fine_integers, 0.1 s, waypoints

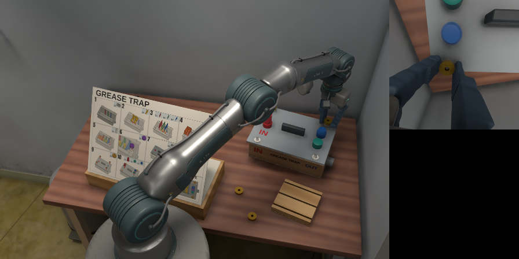R 372 -678 140, -1 0 -100, 79 61 0, 27. Base. Camera -573 -78 1197, 69 -10 -72, -20 -98 -6
37230,-67844,14013,-13891,-28116,18,2706,0,0,0

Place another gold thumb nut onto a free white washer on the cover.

37563,-68375,13896,-19780,-24468,-49,2115,85,-34,1
